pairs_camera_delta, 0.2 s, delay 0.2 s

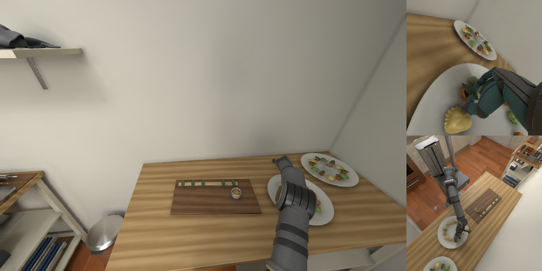R 494 271 831, 2 80 60, 100 -7 6, 8, tips 14 24 90, 15 52 92, 5 37 58. Base. Camera 689, 0 -85 -52

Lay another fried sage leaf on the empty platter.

position x=-26 y=-24 z=-15 rotation rx=+0.0 ry=-2.3 rz=-2.0 grip=+9 thumb thumb_x=-1 thumb_y=-7 thumb_z=+0 index index_x=-1 index_y=+8 index_z=+0 middle middle_x=+0 middle_y=+0 middle_z=+2 | base forward=+0 left=+0 turn_left=+0.0
